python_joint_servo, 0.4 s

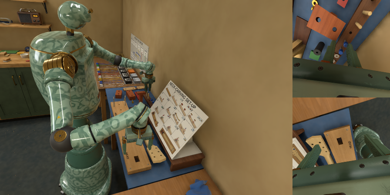R joints 17 58 -12 107 109 -131 -31, 378 -425 1059, 0 0 -100, -98 -18 0, 110. L joints 51 34 -51 77 93 -113 6, 514 267 1000, 1 -2 -100, 88 48 0, 28. Torso joints 490. Base. Camera 315 -943 1656, 13 85 -51, 99 -11 8
right.servo_j([0.303, 1.009, -0.210, 1.866, 1.899, -2.284, -0.548])
right.gripper.move(0.110)
left.servo_j([0.893, 0.591, -0.896, 1.341, 1.620, -1.967, 0.105])
left.gripper.move(0.028)
torso.move(0.490)
base.move(0.000, 0.000, 0.000)

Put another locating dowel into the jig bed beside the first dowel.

right.servo_j([0.303, 1.009, -0.210, 1.865, 1.899, -2.284, -0.548])
left.servo_j([0.908, 0.583, -0.859, 1.110, 1.537, -1.864, -0.144])
base.move(0.000, 0.000, -0.001)
